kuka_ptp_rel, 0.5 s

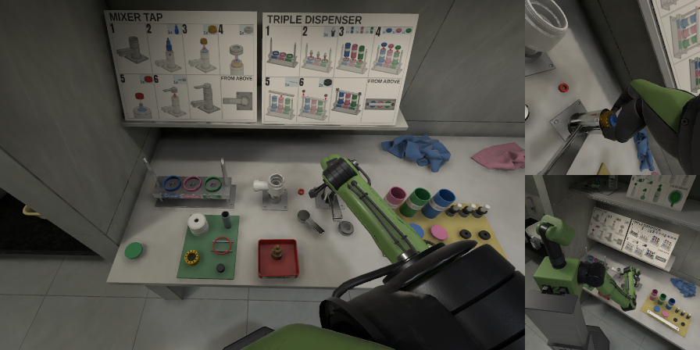R joints -3 35 98 -65 16, 458 -451 118, -9 -43 -90, 97 -23 1, 18, tips 15 25 124, 15 71 125, 7 44 64, -10 42 57. Torso joints 880. Base. Head -25 53. Camera 118 -31 787, 55 -25 -80, -42 -91 0

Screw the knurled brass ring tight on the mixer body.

PTP_REL {A1 3.37, A2 -0.05, A3 -2.21, A4 -13.56, A5 53.53}
GRIP(3.4)
SET_thumb({thumb_x -0.1, thumb_y -3.2, thumb_z 1.1})
SET_index({index_x -1.1, index_y 4.5, index_z 2.7})
SET_ring({ring_x 0.0, ring_y 1.4, ring_z -1.4})
